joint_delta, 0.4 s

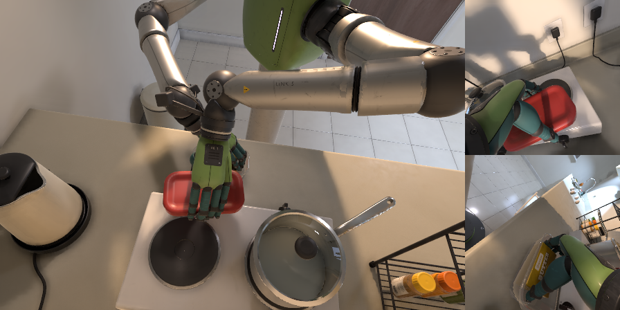R joints 75 -4 -87 76 105 -65 -74, 395 225 44, 12 17 -98, -80 60 0, 96, tips 15 -14 122, 21 107 124, 4 100 125, -13 100 122, -27 97 106. L joints -47 127 42 119 65 -79 129, 536 334 179, 22 -7 -97, -49 -87 -5, 94, tips 15 9 124, 21 -100 125, 4 -99 126, -13 -99 122, -28 -105 101. Camera 644 574 721, -35 -42 -83, -83 55 7

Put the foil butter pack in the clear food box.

R492499494496496506494500t500498499i500501500m500502500r500501500l500502500 L500500500500500500500485t500458502i499526502m500513501r502508501
